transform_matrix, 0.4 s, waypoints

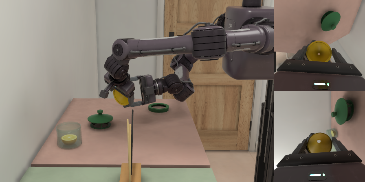R 556 78 1009, 96 26 -13, -15 9 -98, 88. L 566 101 1011, -3 -71 -70, 78 -46 43, 88. Base. Camera 495 1379 1406, 1 -96 -28, -100 -1 0
right matrix: 0.242 -0.154 0.958 0.556 -0.962 0.089 0.257 0.078 -0.125 -0.984 -0.127 1.009; gripper: 0.088
left matrix: 0.625 0.780 -0.032 0.566 0.533 -0.456 -0.713 0.101 -0.571 0.428 -0.701 1.011; gripper: 0.088
base: 0.000 0.000 0.000

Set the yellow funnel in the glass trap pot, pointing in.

right matrix: 0.241 -0.149 0.959 0.556 -0.963 0.088 0.256 0.077 -0.122 -0.985 -0.122 1.009; gripper: 0.106
left matrix: 0.622 0.783 -0.036 0.565 0.534 -0.457 -0.711 0.102 -0.573 0.423 -0.702 1.011; gripper: 0.084
